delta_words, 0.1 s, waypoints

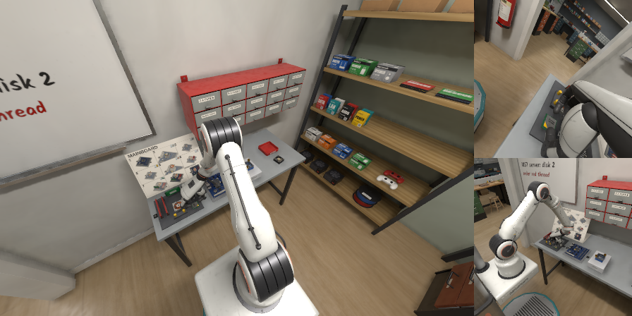R -249 852 486, -2 100 0, -84 -2 -54, 21, tips 24 37 154, 24 96 157, 9 62 105, -14 57 93, -30 56 85. Base. Camera 880, 0 70 72, 100 0 0

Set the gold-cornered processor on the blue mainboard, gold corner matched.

R right 1 down 14 away 1 tipleft 1 close 1t500500500i500499500m500500500r500500500l500500500 B500499500
